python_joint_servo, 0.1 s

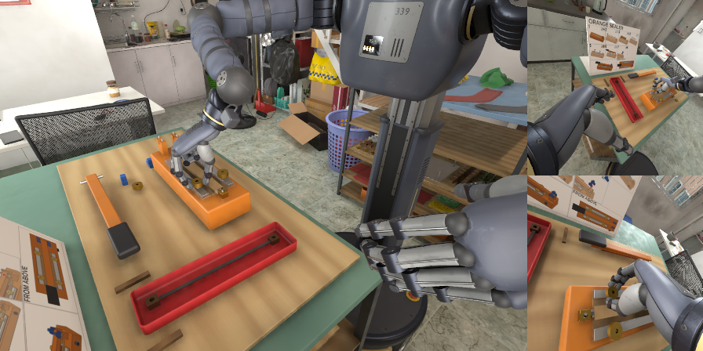R joints 86 30 -105 103 46 -85 111, 563 -133 99, 0 1 -100, 87 -50 0, 19, tips 15 29 124, 24 62 126, 7 63 125, -10 43 55, -22 42 51. L joints 34 50 -7 87 102 -89 20, 516 297 256, -36 -74 -57, -93 31 18, 96, tips 15 12 123, 21 -106 124, 4 -106 125, -13 -107 122, -28 -104 102. Torso joints 729. Base. Camera 766 371 441, -51 -67 -54, -78 63 -3
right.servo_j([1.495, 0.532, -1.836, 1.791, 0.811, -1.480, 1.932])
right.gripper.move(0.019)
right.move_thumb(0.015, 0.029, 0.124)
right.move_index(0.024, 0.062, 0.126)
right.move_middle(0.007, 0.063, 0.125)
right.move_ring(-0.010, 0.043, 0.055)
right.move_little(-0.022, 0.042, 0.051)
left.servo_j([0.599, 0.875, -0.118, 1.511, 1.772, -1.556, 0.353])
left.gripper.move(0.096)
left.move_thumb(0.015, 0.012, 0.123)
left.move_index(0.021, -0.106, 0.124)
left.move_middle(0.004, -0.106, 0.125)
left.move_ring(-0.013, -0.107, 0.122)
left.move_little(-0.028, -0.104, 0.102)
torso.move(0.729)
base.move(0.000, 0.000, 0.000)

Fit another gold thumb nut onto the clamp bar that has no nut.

right.servo_j([1.434, 0.401, -1.747, 1.617, 0.932, -1.751, 2.238])
right.gripper.move(0.004)
right.move_thumb(0.017, 0.044, 0.120)
right.move_index(0.023, 0.055, 0.123)
right.move_middle(0.007, 0.057, 0.123)
right.move_ring(-0.011, 0.044, 0.055)
right.move_little(-0.021, 0.042, 0.051)
left.servo_j([0.600, 0.873, -0.120, 1.510, 1.770, -1.555, 0.353])
base.move(0.000, 0.000, 0.001)
